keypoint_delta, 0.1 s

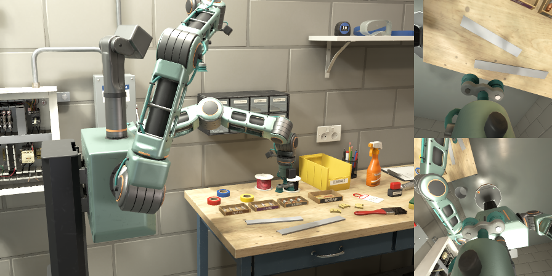R -21 111 1399, 0 100 0, 32 0 -95, 40. L 293 577 1612, 0 100 0, 92 0 38, 40. Camera 1641, 0 23 97, 100 0 0

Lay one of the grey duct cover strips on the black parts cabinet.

R500500500 L519541489499500505503501498
